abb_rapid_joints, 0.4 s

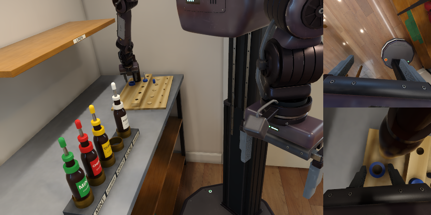R joints 17 75 -123 47 -1 9 -139, -8 -779 49, -21 -35 -91, -86 52 0, 51. L joints -29 98 14 125 -74 -3 127, 336 365 297, 0 0 -100, 0 -100 0, 110. Torso joints 931. Base. Camera 670 523 637, -49 -72 -49, -79 61 -11
T_ROB_R: MoveAbsJ [16.9,75.1,-122.6,47.4,-1.0,9.5,-138.6], vmax, fine, tool0;
T_ROB_R: g_MoveTo 51.1;
T_ROB_L: MoveAbsJ [-29.0,97.8,14.1,124.7,-73.7,-2.8,127.2], vmax, fine, tool0;
T_ROB_L: g_MoveTo 110.0;
Set_torso [930.6];
Set_base [0.0,0.0,0.0];

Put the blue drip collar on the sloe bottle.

T_ROB_R: MoveAbsJ [14.4,71.7,-122.1,43.4,-0.2,10.3,-136.4], vmax, fine, tool0;
